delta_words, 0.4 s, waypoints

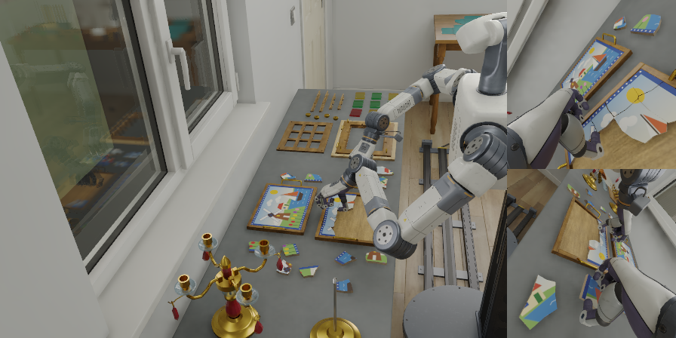R 323 1081 1617, -10 99 8, -60 0 -80, 25, tips 17 19 107, 16 75 108, 6 44 63, -10 42 56, -22 42 51. L 180 1092 1421, -6 99 -15, 94 0 -35, 30, tips 16 -16 107, 16 -78 108, 6 -44 69, -10 -41 59, -22 -40 54. Base. Camera 1126, -5 53 85, 100 9 0

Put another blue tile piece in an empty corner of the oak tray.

R left 6 up 5 near 43 ccw 41 close 15t501511496i502487496m500500500r500499500l500500500 L right 1 up 8 near 104 cw 14 close 1t500500500i500500499m500500505r500500505l500501504 B500500500
